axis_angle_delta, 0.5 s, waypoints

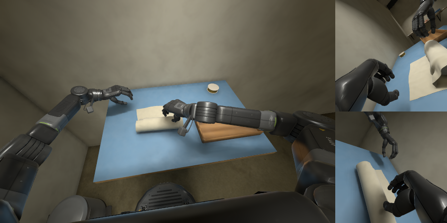R 429 -63 125, 25 14 -96, 69 66 28, 30, tips 15 24 124, 21 70 125, 4 70 125, -13 70 121, -27 72 109. L 588 158 107, 17 -54 -82, -24 79 -57, 31, tips 15 -24 124, 21 -70 125, 4 -70 125, -13 -69 121, -27 -72 109. Base. Head -7 50. Camera 73 -9 615, 62 -8 -78, -12 -99 0

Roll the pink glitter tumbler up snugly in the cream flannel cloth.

right position: -4.7 3.1 -3.0; rotation: 0.29 -0.21 -0.93 21.5; gripper: 3.0; thumb: 0.0 0.0 0.0; index: 0.0 0.0 0.0; middle: 0.0 0.0 0.0; ring: 0.0 0.0 0.0; little: 0.0 0.0 0.0
left position: 1.9 2.0 -0.6; rotation: -0.92 -0.14 0.38 11.0; gripper: 3.1; thumb: 0.0 0.0 0.0; index: 0.0 0.0 0.0; ring: 0.0 0.0 0.1; little: 0.0 0.0 0.0
base: 0.0 0.0 0.0
head: -0.1 -0.1
